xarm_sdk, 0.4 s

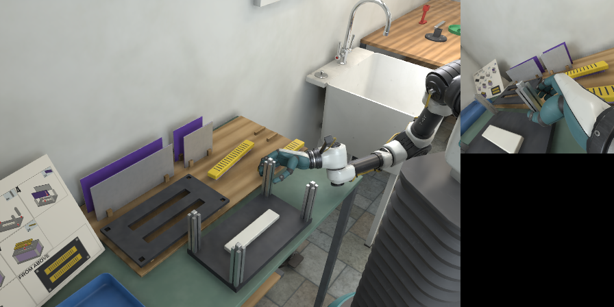R 459 -305 955, 85 42 -33, 48 -86 16, 39, tips 15 20 125, 21 74 126, 4 73 126, -12 74 122, -28 76 110. Base. Camera 905 555 1742, -28 -75 -60, -95 32 4
arm.set_servo_cartesian([459.4, -305.0, 954.9, 154.0, -68.6, 53.8])
arm.set_gripper_position(343)
arm.move_thumb(15.2, 19.8, 124.6)
arm.move_index(20.9, 73.8, 125.7)
arm.move_middle(4.1, 73.4, 125.7)
arm.move_ring(-11.9, 74.0, 121.6)
arm.move_little(-28.0, 75.9, 109.5)
base.move(0.0, 0.0, 0.0)

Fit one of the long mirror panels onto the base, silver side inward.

arm.set_servo_cartesian([449.2, -310.2, 960.3, 154.0, -68.6, 53.8])
arm.set_gripper_position(344)
arm.move_thumb(14.8, 19.5, 124.6)
arm.move_middle(4.2, 73.7, 125.7)
arm.move_ring(-11.9, 74.1, 121.5)
arm.move_little(-28.5, 76.1, 109.4)
base.move(0.1, 0.0, 0.0)
